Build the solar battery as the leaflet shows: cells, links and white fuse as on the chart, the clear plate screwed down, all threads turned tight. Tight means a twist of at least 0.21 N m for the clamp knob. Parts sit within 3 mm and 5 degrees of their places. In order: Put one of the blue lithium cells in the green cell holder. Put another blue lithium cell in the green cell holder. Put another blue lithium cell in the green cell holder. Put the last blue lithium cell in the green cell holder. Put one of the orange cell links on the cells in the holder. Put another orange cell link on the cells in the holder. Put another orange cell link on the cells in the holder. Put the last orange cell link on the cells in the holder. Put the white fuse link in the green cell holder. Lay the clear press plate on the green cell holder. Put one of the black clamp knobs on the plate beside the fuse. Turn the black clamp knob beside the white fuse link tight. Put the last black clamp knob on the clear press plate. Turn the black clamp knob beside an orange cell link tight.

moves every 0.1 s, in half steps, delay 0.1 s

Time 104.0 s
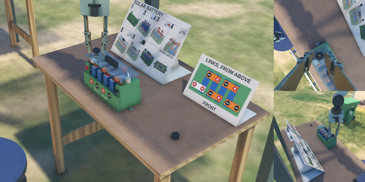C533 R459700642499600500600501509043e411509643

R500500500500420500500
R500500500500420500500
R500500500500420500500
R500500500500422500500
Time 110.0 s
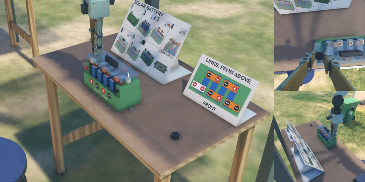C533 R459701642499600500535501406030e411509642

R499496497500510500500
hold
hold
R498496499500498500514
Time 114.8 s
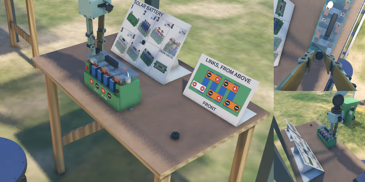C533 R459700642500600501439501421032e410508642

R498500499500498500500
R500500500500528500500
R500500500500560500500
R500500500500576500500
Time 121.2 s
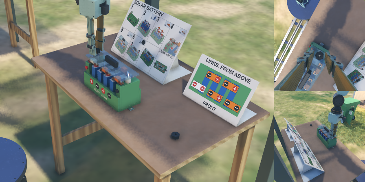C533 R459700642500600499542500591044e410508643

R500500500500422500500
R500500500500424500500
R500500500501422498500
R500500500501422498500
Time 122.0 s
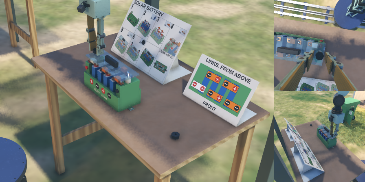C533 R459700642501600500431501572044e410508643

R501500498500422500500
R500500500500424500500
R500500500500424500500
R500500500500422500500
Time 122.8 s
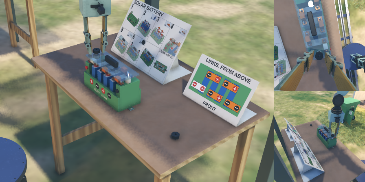C533 R459700642500600501407500463044e410508642

R500500500500420500500
R500500500500432500460
R500500500500458500460
R500500500500480500460
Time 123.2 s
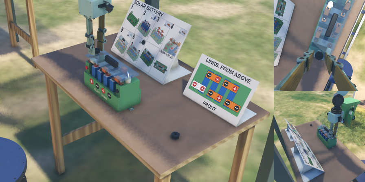C533 R459700642499600501440500420042e411509642

R500500500500492500464
R498500499500514500500
R498500499500548500500
R498500499500572500500
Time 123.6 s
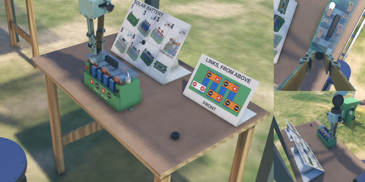C533 R459700642500600501437500422031e411509642

R498500499500580500500
R498500499500580500500
R498500499500580500500
R500500500500580500500
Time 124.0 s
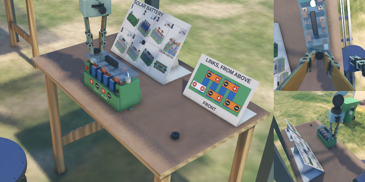C533 R459700642500600501404500471031e410508642

R500500500500580500500
R500500500500580500500
R500500500500578500500
R500500500500578500500
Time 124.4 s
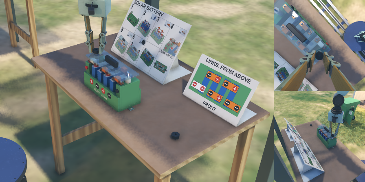C533 R459700642500600501405500531030e410508642

R500500500500578500500
R500500500500578500500
R500500500500578500500
R500500500498578499500
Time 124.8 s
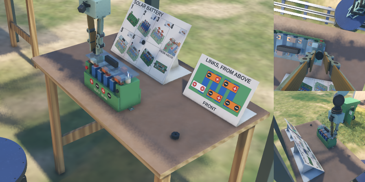C533 R459700642501600500439500579030e410508642

R501500498500580500500
R501500498500580500500
R501500498498578499500
R500500500500578500500
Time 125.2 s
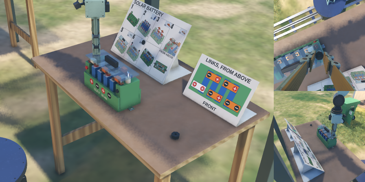C533 R459700642501600500495500600030e410508643

R501500498500578500500
R501500498500578500500
R501500498500578500500
R501500498500578500500
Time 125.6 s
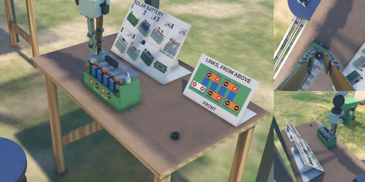C533 R459701642500600499553500585030e410508643

R501500498500578500500
R501500498500580500500
R499498497500580500500
R499498497500580500500
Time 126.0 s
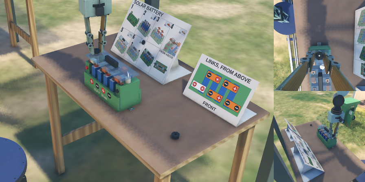C533 R459701642500600499592500539030e411508643

R499498497500580500500
R499498497500582500500
R499498497500582500500
R499498497500582500500
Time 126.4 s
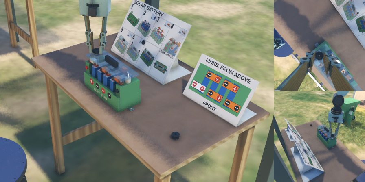C533 R459701642500600500597500477030e411509643

R499498497499582502500
R499498497499580502500
R499498497500580500500
R499498497500582500500
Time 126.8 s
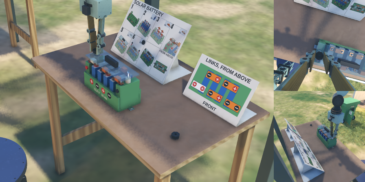C533 R459701642499600500566500425030e411509643

R499498497500582500500
R499498497499562502500
R498498499500528500500
R498498499500506500500
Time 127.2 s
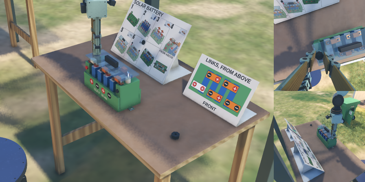C533 R459701642499600500520500402030e411509643

hold
hold
R499498497499500502513
hold
R498498499500498500500
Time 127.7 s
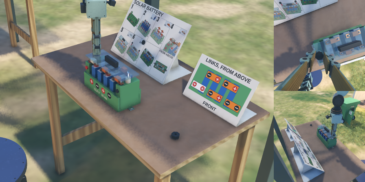C533 R459701642500600500519500402030e411509643

hold
hold
hold
R500500500500480500500
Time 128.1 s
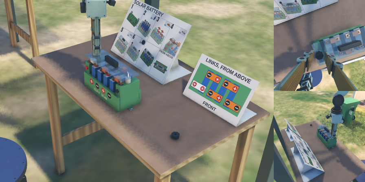C533 R459700642500600500519500402044e410508643

R500500500500446500500
R500500500500424500500
R500500500500418500500
R500500500500416500500
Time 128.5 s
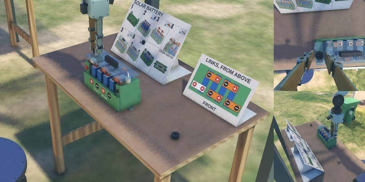C533 R459700642500600500551500414044e410508643

R500500500499416502500
R500500500499418502500
R500500500500420500500
R501500498500420500500
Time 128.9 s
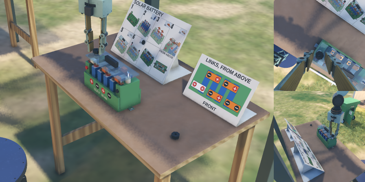C533 R459700642499600499592501462044e411509643

R500500500500420500500
R500500500500420500500
R500500500500420500500
R500500500500420500500
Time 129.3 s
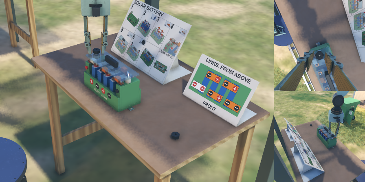C533 R459700642500600499597501523044e411508643

R500500500500420500500
R500500500500420500500
R500500500500420500500
R500500500500422500500
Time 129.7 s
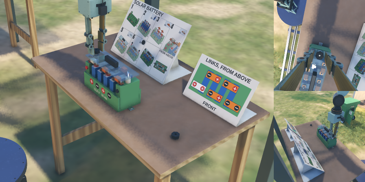C533 R459700642500600499566501575044e410508643

R500500500500422500500
R500500500500422500500
R500500500500422500500
R500500500500424500500
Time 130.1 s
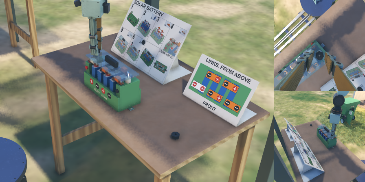C533 R459700642500600499512501599044e410508643

R500500500500424500500
R500500500500422500500
R500500500500422500500
R500500500500424500500
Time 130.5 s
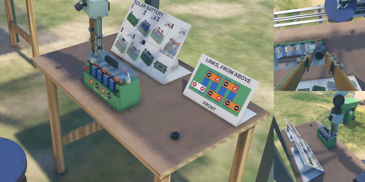C533 R459700642501600500454500589044e410508643

R500500500500424500500
R500500500500422500500
R500500500500422500500
R500500500500422500500
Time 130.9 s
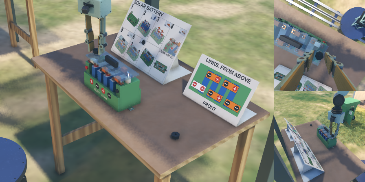C533 R459700642501600500412500548044e410508642

R500500500500424500500
R500500500500424500500
R500500500500422500500
R500500500501424498500
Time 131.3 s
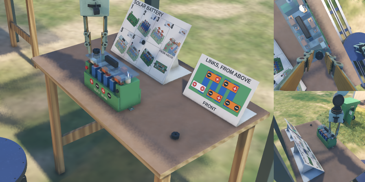C533 R459700642500600501401500490044e410508642

R500500500500424500500
R500500500500420500500
R500500500500424500460
R500500500500446500460
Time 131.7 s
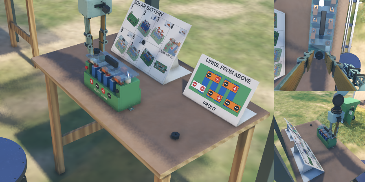C533 R459700642500600501424500435044e410508642

R500500500500472500460
R500500500500490500461
R498500499500502500500
R498500499500534500500
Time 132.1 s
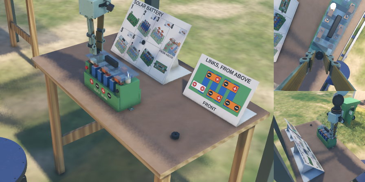C533 R459700642500600501444501417031e410508642

R498500499500566500500
R500500500500580500500
R500500500500580500500
R500500500500580500500
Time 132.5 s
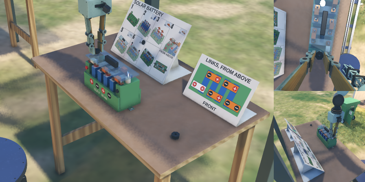C533 R459700642500600501416500445030e410508642

R500500500500580500500
R500500500500580500500
R501500498500578500500
R501500498500576500500
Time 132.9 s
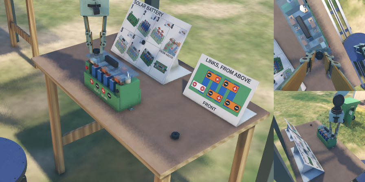C533 R459700642501600500400500504030e410508642

R500500500500576500500
R500500500500578500500
R500500500500576500500
R501500498500576500500
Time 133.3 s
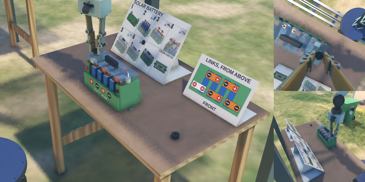C533 R459700642501600500420501559030e410508643

R501500498500576500500
R501500498500576500500
R501500498500576500500
R501500498500578500500
